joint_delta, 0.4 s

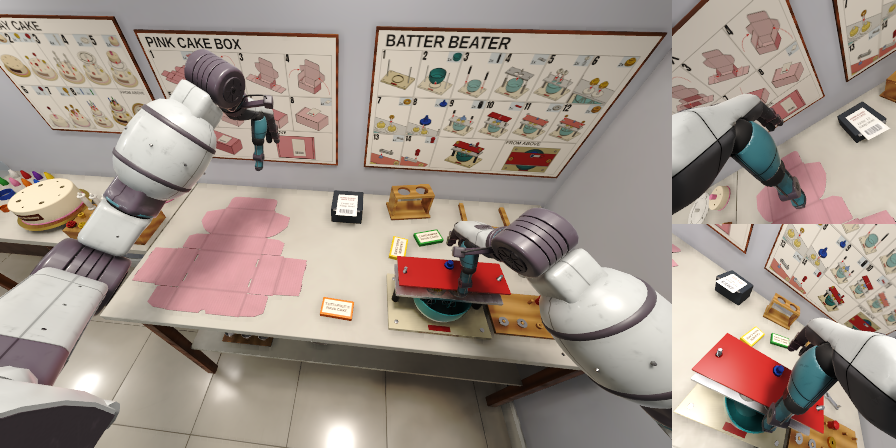R joints 20 48 -22 135 29 -90 43, 508 -242 212, -1 -2 -100, 100 1 -1, 85, tips 21 -14 152, 22 130 153, 9 54 94. L joints 53 39 -26 103 39 -92 28, 743 286 348, 0 0 -100, -100 0 0, 119, tips 21 13 152, 30 -130 154, 6 -130 154. Torso joints 569. Base. Camera 106 10 748, 68 8 -73, 12 -99 0

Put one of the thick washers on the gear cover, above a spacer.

R521506515514530471501472t500519502i500479502m500500500 B500500500
